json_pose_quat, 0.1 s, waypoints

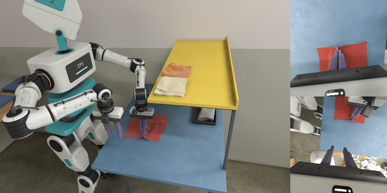R 421 -194 183, -2 13 -99, 99 10 0, 39. L 469 16 27, 0 -6 -100, -99 -12 0, 2. Base. Camera 887 -815 841, -36 77 -52, 92 37 -9
{"right": {"position": [0.421, -0.194, 0.183], "rotation": [0.051, -0.668, -0.741, -0.045], "gripper": 0.039}, "left": {"position": [0.469, 0.016, 0.027], "rotation": [0.021, 0.748, -0.663, 0.021], "gripper": 0.002}, "base": [0.000, 0.000, 0.000]}

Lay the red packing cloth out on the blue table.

{"right": {"position": [0.422, -0.193, 0.184], "rotation": [0.051, -0.667, -0.742, -0.044]}, "left": {"position": [0.471, 0.006, 0.026], "rotation": [0.019, 0.751, -0.660, 0.017], "gripper": 0.000}}
